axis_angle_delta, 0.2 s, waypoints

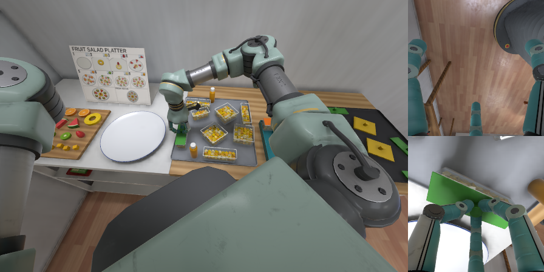R 486 -156 68, 0 0 -100, -80 60 0, 10, tips 0 -12 145, 11 6 145, -12 7 145. L 300 379 273, 0 0 -100, 0 -100 0, 142, tips 0 82 147, 71 -41 147, -71 -41 147. Base. Head -31 54. Camera 87 -38 583, 50 -30 -81, -52 -85 0

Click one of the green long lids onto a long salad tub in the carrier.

right position: 0.1 -0.1 1.0; rotation: -0.07 0.51 0.86 0.2; gripper: 0.6; thumb: 0.0 1.9 -1.0; index: -2.3 -1.3 -1.7; middle: 2.4 -1.4 -1.7
left position: 0.0 0.0 0.0; rotation: 0.98 0.17 -0.07 0.1
base: 0.0 0.0 0.0
